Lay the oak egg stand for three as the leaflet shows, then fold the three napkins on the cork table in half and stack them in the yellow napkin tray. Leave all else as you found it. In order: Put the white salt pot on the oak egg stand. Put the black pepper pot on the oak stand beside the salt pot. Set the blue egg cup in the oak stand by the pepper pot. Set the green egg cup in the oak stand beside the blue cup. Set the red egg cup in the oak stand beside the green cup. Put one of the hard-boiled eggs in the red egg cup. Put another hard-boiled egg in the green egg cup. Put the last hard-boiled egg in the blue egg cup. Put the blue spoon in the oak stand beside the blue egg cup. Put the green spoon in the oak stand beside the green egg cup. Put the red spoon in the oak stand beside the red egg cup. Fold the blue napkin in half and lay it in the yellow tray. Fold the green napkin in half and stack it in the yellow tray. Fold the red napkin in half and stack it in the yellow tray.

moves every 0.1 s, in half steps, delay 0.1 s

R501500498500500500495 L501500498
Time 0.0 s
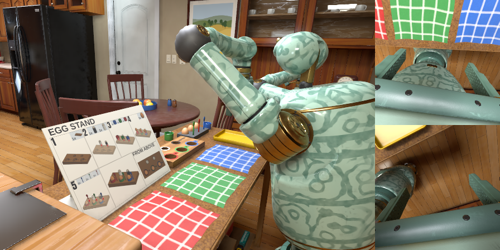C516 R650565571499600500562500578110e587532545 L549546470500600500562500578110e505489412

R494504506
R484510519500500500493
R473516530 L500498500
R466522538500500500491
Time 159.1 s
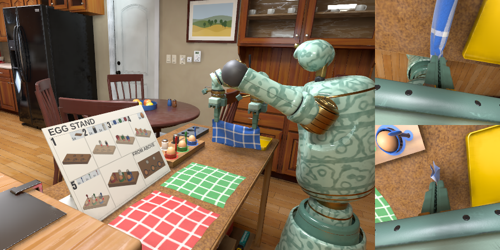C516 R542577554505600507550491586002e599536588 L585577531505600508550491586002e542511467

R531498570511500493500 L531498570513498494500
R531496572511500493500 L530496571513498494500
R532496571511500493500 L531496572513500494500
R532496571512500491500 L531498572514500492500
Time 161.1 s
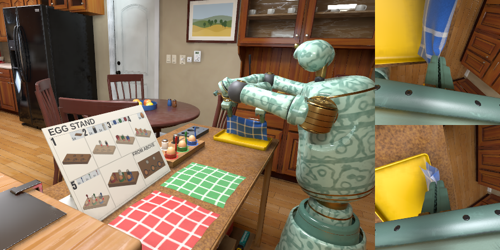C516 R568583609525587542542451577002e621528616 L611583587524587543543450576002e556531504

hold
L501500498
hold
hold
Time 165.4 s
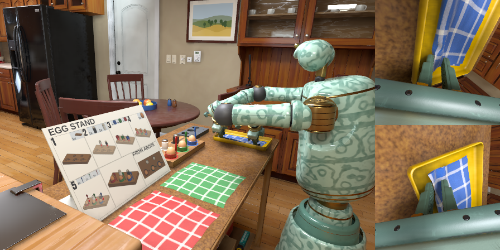C516 R555608586527583549540444573016e602544594 L599607564528582550540442572016e540550479

R490464478 L491464480
R488460477500500500506 L488462477500500500506
R485458470 L487458471
R484458465500500500508 L484458465499500502504
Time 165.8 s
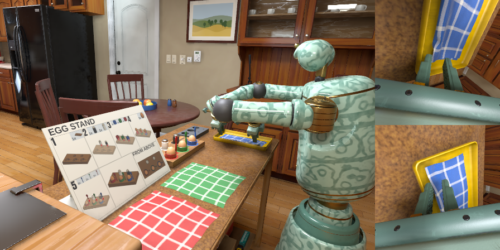C516 R553600581527583549540444573022e600539590 L596600559528582550540442571022e538545475

R482468456492500505500e489490475 L482468456492500505500
R480484451483502509504 L480484448483502509504
R478498447478502513500 L478496443477502512500
R476504443477500512504 L478502440476502513503
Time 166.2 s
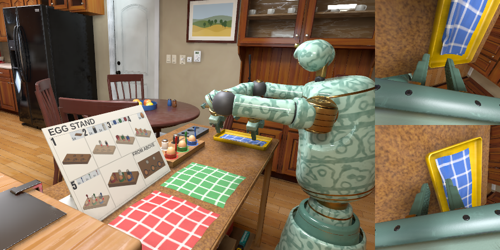C516 R549595572525587542542451576030e598536585 L592594550525586544543449575030e536537468

R476506439476500513500 L477506437476500513500
R477504437476502513503 L476506435474500512504
R476504439476502513500 L476504435474500512500
R477504442477500514504 L478504436476502513504
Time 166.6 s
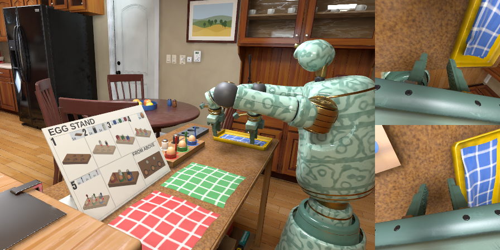C516 R543596559517595527547469583037e597539582 L587595537516594529547467582037e537528464

R478504443477500514500 L479504441476502513500
R481504447478500513500 L482504445477502512500
R483502455482502510500 L483504450479500511500
R484502460485502510504 L483504455482500510504
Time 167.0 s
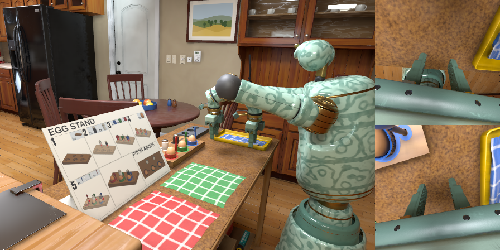C516 R538597547507599510550487586041e596542580 L582596524507599512550486586041e538520461

R485502463485500510500 L484502460485500510500
R487502467486500508500 L487500467486502508500
R490500471489500507500 L490500471487500506500
R493500477491500507500 L493502477491500504500
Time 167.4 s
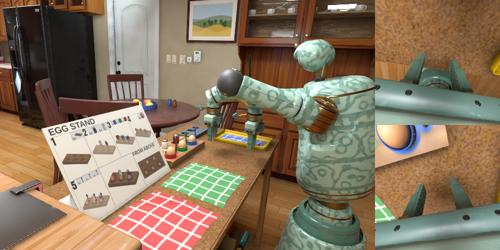C516 R536597541502600502550497586045e596544579 L579597517502600503551496586045e539517460

R497498486 L497500486e499502495
R499498495497500501500 Le499502497
Re499508497 L501498498499500502500
R502500501
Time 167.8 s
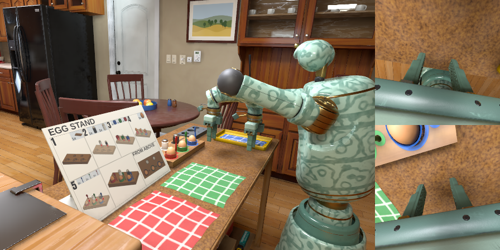C516 R535597538500600498550501586045e595545578 L578597515501600500551499586045e539517459

hold
hold
R501498498 B500505500
B500515500
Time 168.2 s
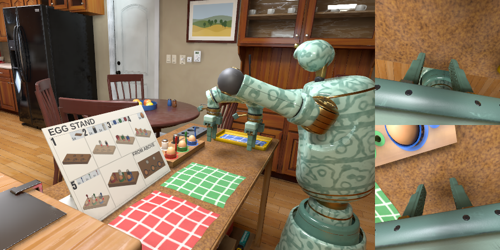C516 R535597539500600498550501586045e595546579 L578597515500600500551500586045e539516459

L499500497 B500526500
B500535500
B500544500
B500551500
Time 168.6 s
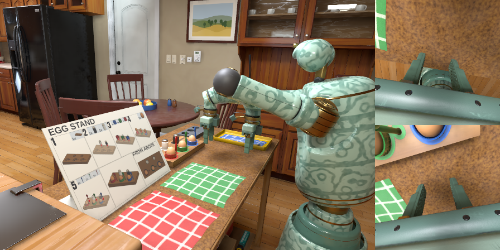C516 R529597528500600498550501586045e591546570 L573597504500600500551500586045e534516451

B500557500
B500561500
B500562500
B500562500
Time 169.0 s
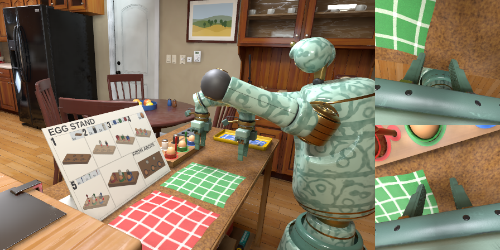C516 R518597507500600498550501586045e580546550 L561597483500600500551500586045e523516431

B500559500
B500554500
B500547500
B500539500
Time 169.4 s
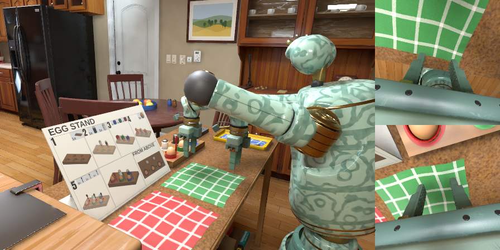C516 R506597486501600498550501586045e568546529 L550597462500600500551500586045e512516409

B500530500
B500519500
B500509500
hold
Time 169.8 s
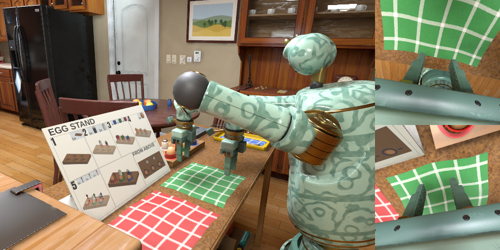C516 R501597477501600498550501586045e562546517 L544597453500600500551500586045e505516398

hold
hold
hold
R500514500 L501514498
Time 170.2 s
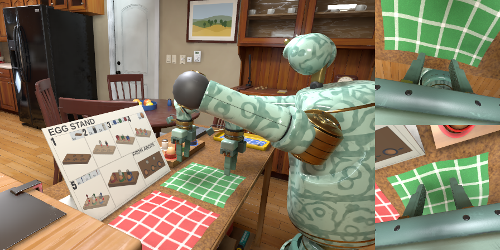C516 R501597477500600498550501586045e562546517 L545597453500600500551500586045e505516397

R500532500 L501532498
R499544497 L501544498
R499544497 L499544497
R499540497 L500540496
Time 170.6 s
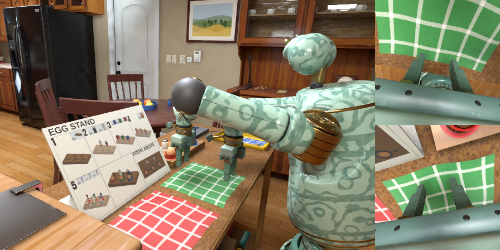C516 R501604476501600498551501586045e562549516 L544604453500600500551500586045e504520399

R499536497 L501536498
R501530498 L501532498
R500526500 L501526498
R500520500 L501518498
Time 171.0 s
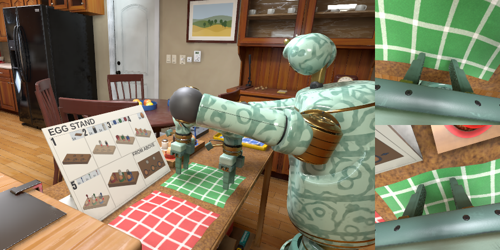C516 R500611476501600498551501586045e562554515 L544611452500600500551500586045e503526400

R501512498 L501514498
R501504498
hold
L500504500500500500500
hold
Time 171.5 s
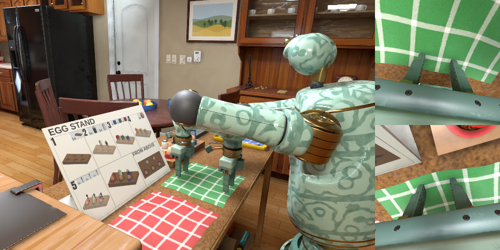C516 R500614476500600498551501586045e562556514 L544613452500600501551499586045e502528401

R501504498498500499493 L500504500500500500493
hold
hold
hold
hold
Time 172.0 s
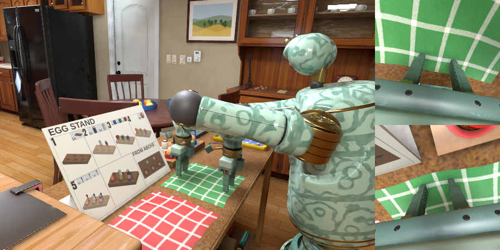C516 R500614476500600498551502586038e562556514 L544613452501600501551499586040e502528400

hold
R501502498500498500493 L500504500500500500493
hold
L498504499500500500497
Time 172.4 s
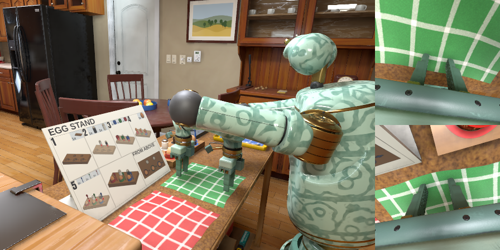C516 R500614476500600498550501586038e562556514 L545613452501600501551499586032e502528400

R500502500498500499497
hold
L500504500
hold
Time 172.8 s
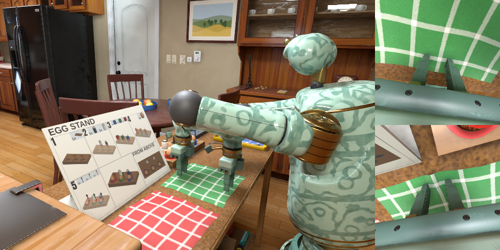C516 R500614476501600498550502587029e562556514 L544613452501600500551499586029e502529400

R501504498500500500494 L500504500500500500493
hold
hold
hold
R501502498500500500493 L500504500499500502493
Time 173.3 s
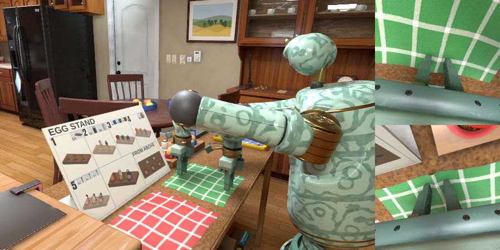C516 R500614476501600498550501587023e562556514 L544613452501600500551499586023e502528400

hold
R500504500500500500497 L498504499500500500497
hold
R500502500498500499495 L499504497500500500495
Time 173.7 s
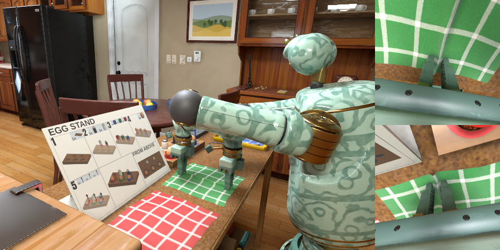C516 R500614476500600498550501587014e562556514 L545613452501600500551499586014e502528401

hold
hold
hold
R500504500500500500497 L500504500500500500497
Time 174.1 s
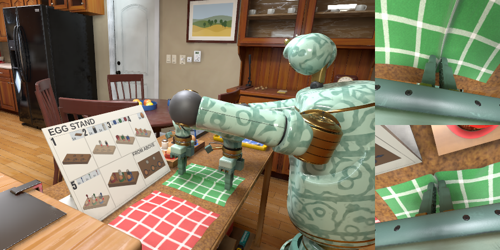C516 R500614476501600497550502587008e562556514 L544613452501600501551499586008e502528400

hold
R500504500500500500497 L500504500500500500497
hold
hold
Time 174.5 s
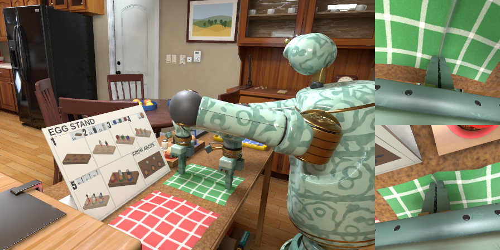C516 R500614476501600498550502587002e562556514 L544613452501600501551499586002e502528400

hold
R501494498 L500494500
R501484498 L500486500
R502474501 L500474500
R502466501 L503468499
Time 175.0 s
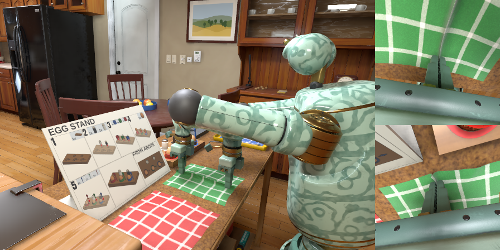C516 R500612476501600497550502587002e562555514 L544611452501600501551499586002e503527400

R503462499 L503462499
R501458498 L502458501
R501454498 L500454500
R501450498 L502450501
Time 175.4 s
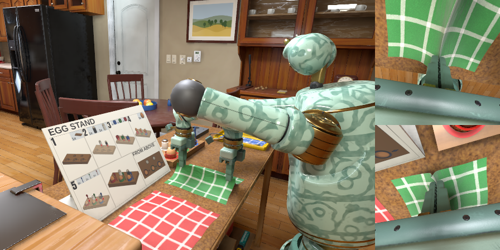C516 R500603476501600497550502587002e562549516 L544602452500600501551499586002e504520398

R501446498 L502446501
R501444498 L502444501
R501444498 L502446501
R501446498 L502448501e511470486
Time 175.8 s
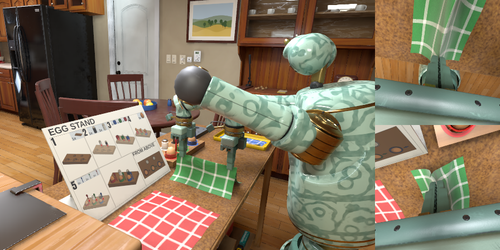C516 R500591476501600498550502587002e561542515 L545591453500600501551499586002e507511395

R501452498 L502452501e510476487
R503456499 L500456500
R503460499 L501462498
R500466500 L502466501
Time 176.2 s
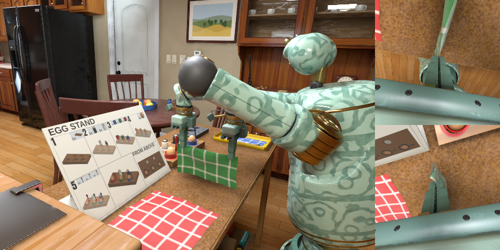C516 R501583476501600498550502587002e561538515 L544583453500600501551499586002e508508393

R501472498501502498500 L502472501
R501478498 L502478501
R501488498
R502496501
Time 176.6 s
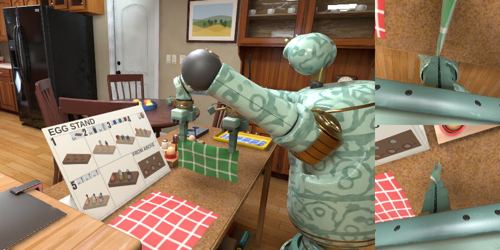C516 R500578475501600498551501586002e561534513 L545577453500600500551499586002e510504391

L501498498
L501498498
hold
hold
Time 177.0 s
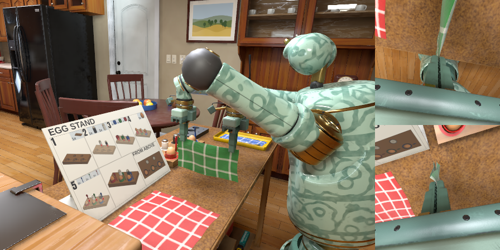C516 R501577476501600498550501586002e561533514 L545577453500600500551500586002e510504391

hold
hold
hold
hold
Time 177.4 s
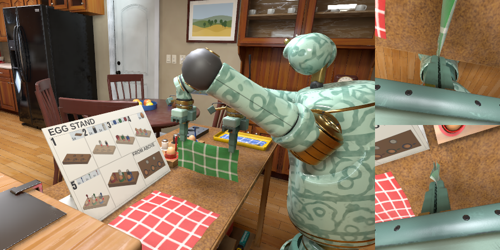C516 R501577476501600498550501586002e561533514 L545577453500600500551500586002e510504391

hold
B500497500
B500488500
R502498501 B500476500
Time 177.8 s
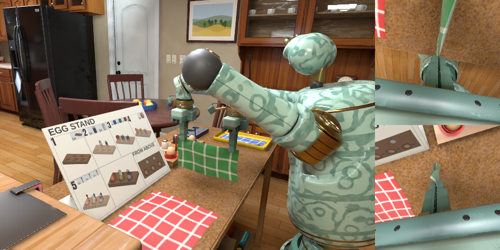C516 R501578476501600498550501586002e561533514 L545577453501600500551499586002e510504391

R502498504499500502500 B500463500
R502498504 B500453500
B500444500
B499438500
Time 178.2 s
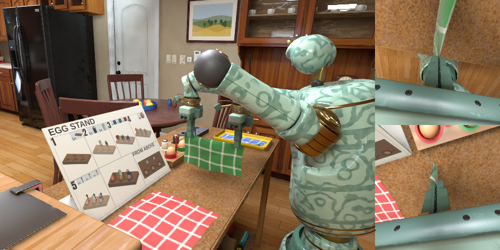C516 R509577491501600498550501586002e568534526 L553577468501600500551499586002e517504404

B499434500
B500433499
B500434499
L500500500 B500438500
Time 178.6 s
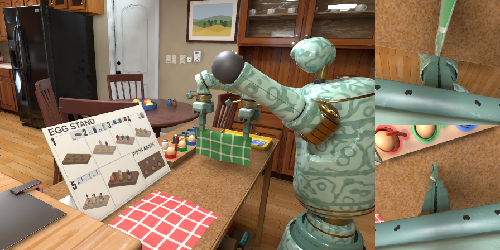C516 R524577518501600498551501586002e584534556 L568577495500600500551500586002e533504433

B499445500
B499454500
B500464500
B500476500
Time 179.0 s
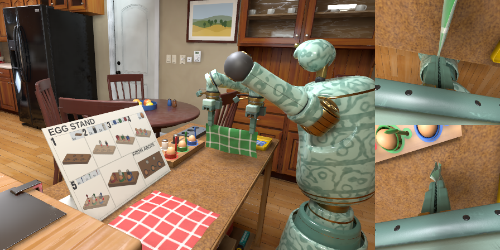C516 R533577534501600498551502586002e593534570 L577577511500600500551500586002e541504447

B500488499
hold
hold
hold
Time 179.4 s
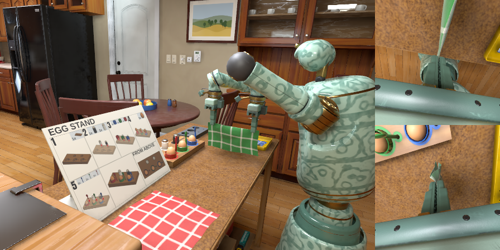C516 R535578537501600498551501586002e596534575 L579577514500600500551499586002e544504453

hold
hold
hold
hold
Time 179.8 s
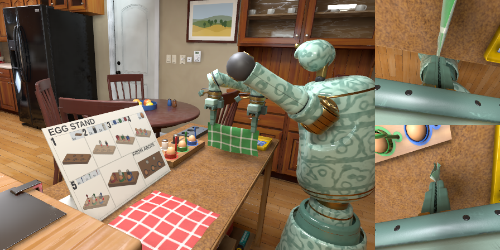C516 R535577538501600498551501586002e596534576 L579577515500600500551500586002e544504453

hold
hold
hold
hold
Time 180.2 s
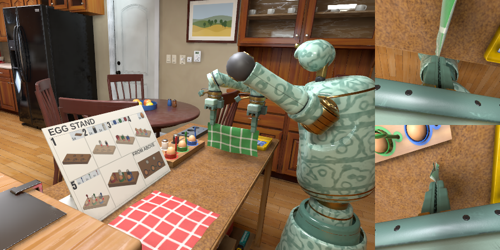C516 R535577538501600498551501586002e596534575 L579577515500600500551500586002e544504453

hold
hold
hold
R507498509503500499500 L507498509501500498500
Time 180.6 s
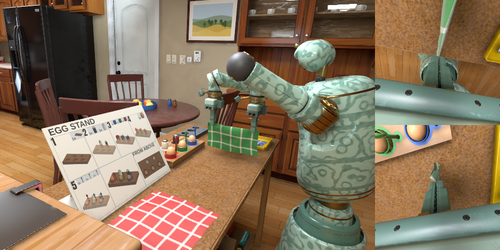C516 R535577538501600498551501586002e596534575 L579577514500600500551500586002e544504453

R509498520 L509498520504500498500
R513498529504500498500 L513498529505500499500
R515498533505500496500 L514498534505500499500
R519498539508498495500 L519498539507500497500
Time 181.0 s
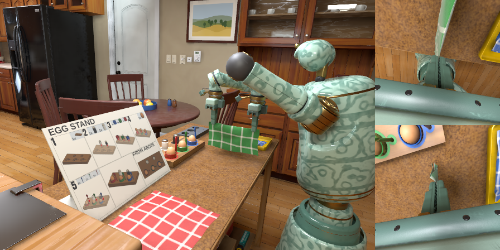C516 R537577542502600500551499586002e596533578 L581577519502600503551497586002e544504456

R521496543508498495500 L520498545508498495500
R522496548508500495500 L521498550509498496500
R524498554508500495500 L525496555510500494500
R527498560510500494500 L527496560510500494500
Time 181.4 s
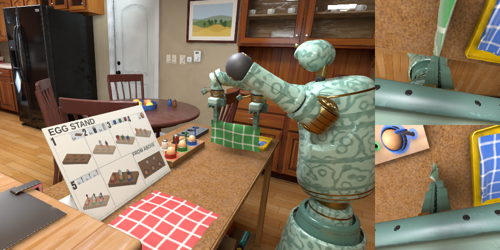C516 R541577551505600505550493586002e599532585 L585577528505600508550491586002e545504463

R530496567511498493500 L528496566512498496500
R531496570511498493500 L531496570513498494500
R532496571511498493500 L531496572513500494500
R532496571513500494500e523494539 L531496572513500494500
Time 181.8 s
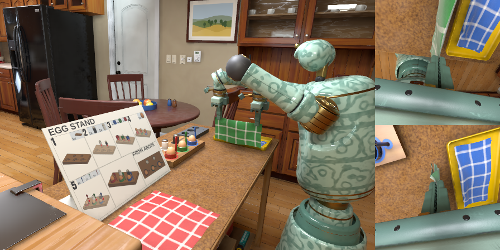C516 R547577565509599513548484586002e603530594 L591576542509598515549482585002e547505473

R532496571513500494500 L531496572513498494500
R532498571512498491500 L531498572513498494500
R532500571512498491500 L533502573513500494500
R533506569514500492500 L533506569516500493500
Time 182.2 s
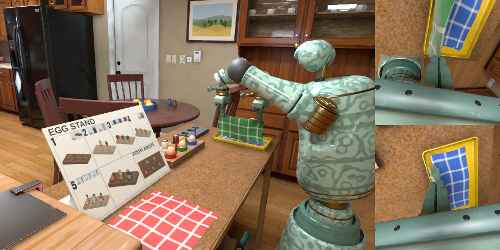C516 R554577582514596523546474585002e610528604 L599576559514596524547473584002e551509487

R534508567514500492500 L533508566516500493500
R531510561514500492500e523506528 L531510561516500493500
R530512555514500492500 L529512557516500493500
R529514550513500494500 L528514551514500492500
